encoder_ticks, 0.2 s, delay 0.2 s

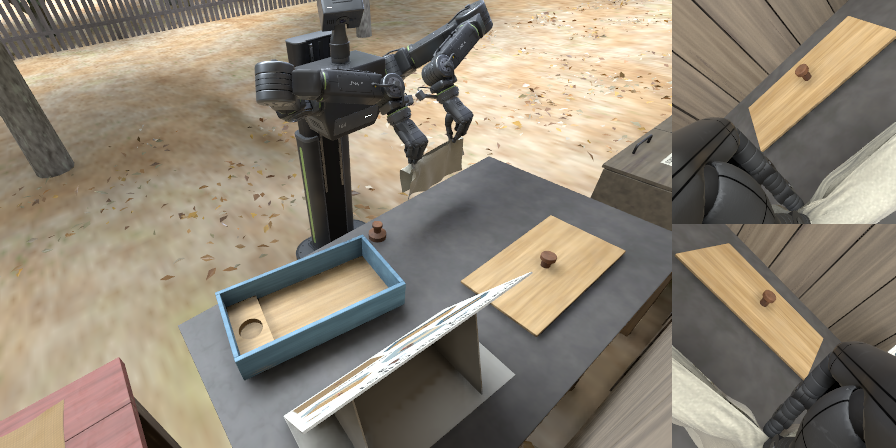R joints 127 35 -114 121 77 -68 86, 484 -80 1000, -1 0 -100, 100 4 -1, 0, tips 9 28 104, 15 38 104, 6 38 53, -8 36 47, -18 35 43. L joints 130 36 -116 123 77 -70 91, 476 95 1000, 0 0 -100, -100 -4 0, 0, tips 12 -26 105, 15 -38 104, 5 -37 53, -9 -36 47, -18 -35 43. Torso joints 632. Base. Camera 1082 -741 1510, -65 42 -63, 59 80 -8
3489,2451,753,3423,2925,1272,3025,0,9,28,104,15,38,104,6,38,53,-8,36,47,-18,35,43,3523,2461,723,3451,2928,1255,3081,0,12,-26,105,15,-38,104,5,-37,53,-9,-36,47,-18,-35,43,632,0,0,2048

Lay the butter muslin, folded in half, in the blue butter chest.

3489,2458,751,3426,2924,1274,3022,0,15,49,96,18,24,97,6,37,53,-9,36,47,-18,35,43,3522,2455,724,3449,2930,1253,3083,0,15,-48,96,18,-24,96,5,-37,53,-9,-36,47,-18,-34,44,632,0,-13,2043
